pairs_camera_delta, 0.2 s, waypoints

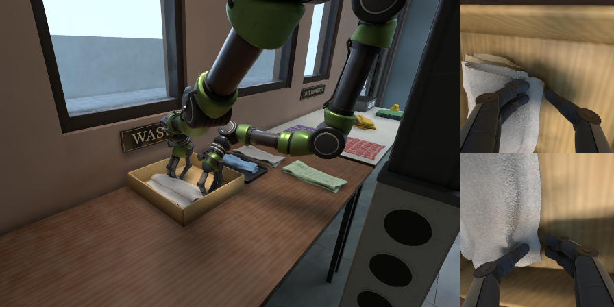R -79 143 949, -15 95 27, 63 -12 77, 23, tips 0 -21 145, 12 20 146, -12 19 146. L -215 91 1053, -22 93 28, 61 -9 79, 23, tips 0 21 145, 12 -20 147, -12 -20 147. Base. Camera 546, 4 -91 -41

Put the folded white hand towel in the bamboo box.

R: position x=+0 y=+2 z=+1 rotation rx=+3.5 ry=+1.4 rz=-2.8 grip=+1 thumb thumb_x=+0 thumb_y=+1 thumb_z=+1 index index_x=+0 index_y=+0 index_z=+1 middle middle_x=+0 middle_y=+0 middle_z=+0 | L: position x=+0 y=+3 z=-1 rotation rx=+2.2 ry=+0.9 rz=-1.7 grip=+1 thumb thumb_x=+0 thumb_y=+1 thumb_z=+0 index index_x=+0 index_y=+0 index_z=+0 middle middle_x=+0 middle_y=-1 middle_z=-1 | base forward=+0 left=+0 turn_left=+0.0
